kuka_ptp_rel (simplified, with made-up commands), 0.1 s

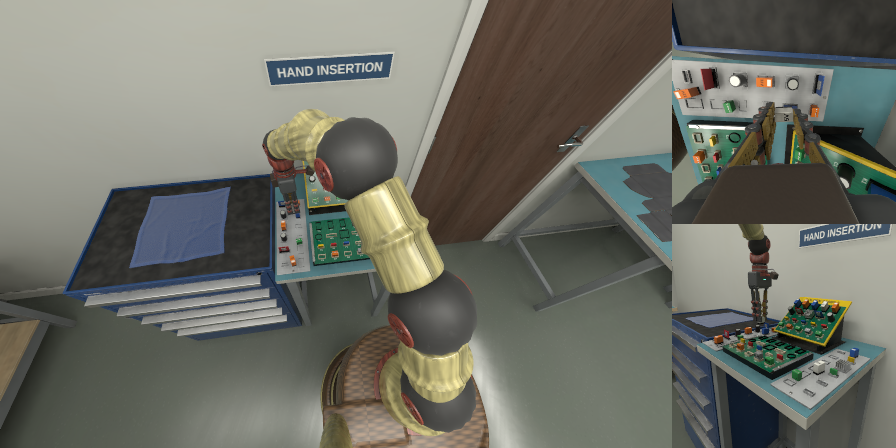R joints -27 28 21 78 0 52 -72, 621 306 89, 1 0 -100, 99 16 1, 28. Torso joints 302. Camera 49 192 820, 55 -5 -84, -8 -100 0

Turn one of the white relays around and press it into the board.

PTP_REL {A1 0.80, A2 -1.13, A3 0.47, A4 1.24, A5 -0.12, A6 -0.73, A7 8.06}
GRIP(17.0)
